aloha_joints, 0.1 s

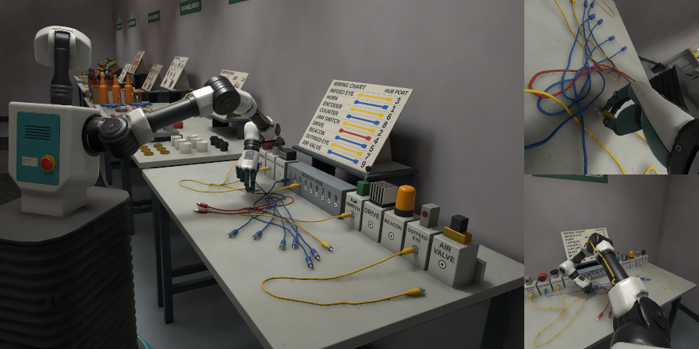R joints -38 130 68 -49 92 -17, 399 -502 39, 1 0 -100, -100 -1 -1, 9, tips 15 33 124, 24 57 125, 6 58 125, -10 41 58, -21 40 53. Torso joints 193. Base. Camera -973 -847 522, 93 21 -29, 23 -97 3
[-0.661, 2.273, 1.192, -0.853, 1.606, -0.296, 0.10, 0.015, 0.033, 0.124, 0.024, 0.057, 0.125, 0.006, 0.058, 0.125, -0.010, 0.041, 0.058, -0.021, 0.040, 0.053, 0.193, 0.000, 0.000, 0.000]

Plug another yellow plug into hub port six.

[-0.603, 2.263, 1.195, -0.888, 1.654, -0.313, 0.00, 0.017, 0.055, 0.116, 0.022, 0.047, 0.122, 0.005, 0.048, 0.121, -0.011, 0.042, 0.056, -0.021, 0.041, 0.052, 0.193, 0.000, 0.000, 0.000]
